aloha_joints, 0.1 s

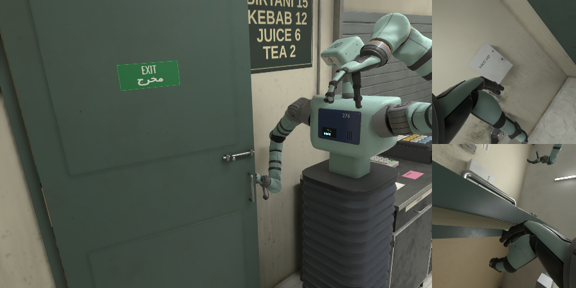R joints -23 54 -46 93 -74 -116 141, 230 -432 1034, 77 -64 8, 36 54 76, 36, tips 13 15 105, 18 63 105, 4 63 105. L joints 83 74 -31 99 111 -108 64, 490 277 1514, 27 0 -96, -95 19 -26, 81, tips 13 10 103, 18 -89 104, 3 -89 105. Torso joints 452. Camera 1117 656 1621, -54 -80 -27, -81 58 -8
[1.454, 1.290, -0.543, 1.721, 1.945, -1.877, 1.119, 1.00, 0.013, 0.010, 0.103, 0.018, -0.089, 0.104, 0.003, -0.089, 0.105, -0.399, 0.949, -0.806, 1.624, -1.295, -2.031, 2.454, 0.44, 0.013, 0.015, 0.105, 0.018, 0.063, 0.105, 0.004, 0.063, 0.105, 0.452]

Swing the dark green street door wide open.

[1.452, 1.291, -0.541, 1.720, 1.944, -1.875, 1.117, 1.00, 0.013, 0.010, 0.103, 0.018, -0.089, 0.104, 0.003, -0.089, 0.105, -0.363, 0.947, -0.866, 1.664, -1.295, -2.031, 2.406, 0.45, 0.013, 0.015, 0.105, 0.018, 0.064, 0.105, 0.004, 0.063, 0.105, 0.452]
